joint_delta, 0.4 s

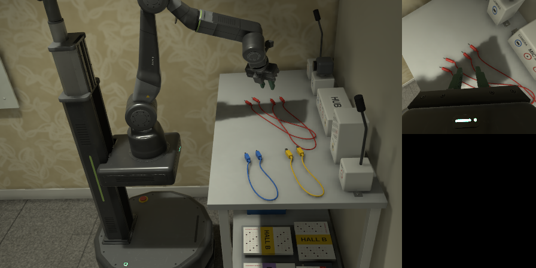R joints -9 21 89 29 55 -68, 538 106 114, 24 44 -87, 89 -46 1, 30. Torso joints 309. Base. Camera 451 -1299 843, -11 83 -55, 99 7 -9

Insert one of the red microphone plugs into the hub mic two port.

R451562455501617254490 B500500500
